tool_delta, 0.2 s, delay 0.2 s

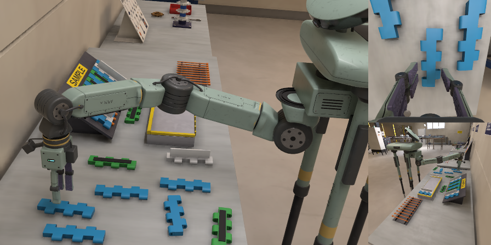R -272 707 910, 1 100 0, -9 0 -100, 48. Base. Camera 769, 3 47 88, 100 -7 0

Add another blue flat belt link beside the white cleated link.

R500498509500499500500 B500500500
